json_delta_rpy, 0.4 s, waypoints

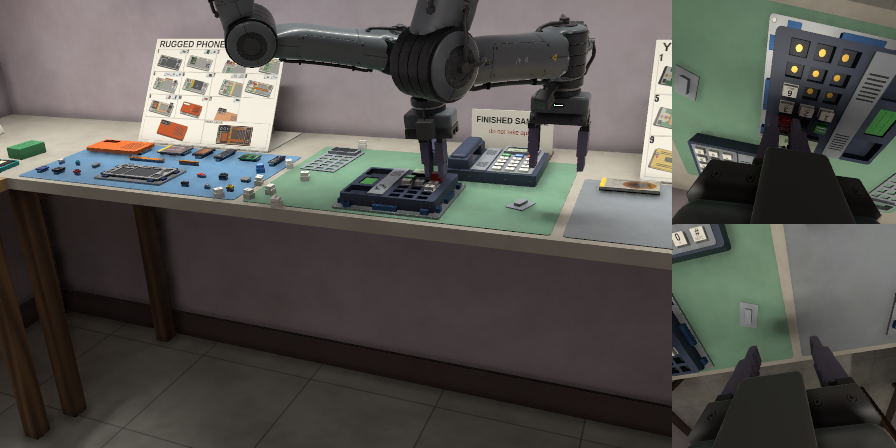R 272 -310 101, 0 0 -100, 0 -100 0, 71. L 316 -71 52, 8 -7 -99, 0 100 -7, 17. Base. Camera -986 -480 494, 83 41 -38, 42 -91 -6

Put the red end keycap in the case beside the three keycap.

{"left": {"position": {"x": 2.2, "y": -1.5, "z": -7.6}, "rotation": {"roll": 3.9, "pitch": 4.5, "yaw": 0.1}, "grip": 0.14}, "base": {"forward": 0.0, "left": 0.1, "turn_left": 0.0}}
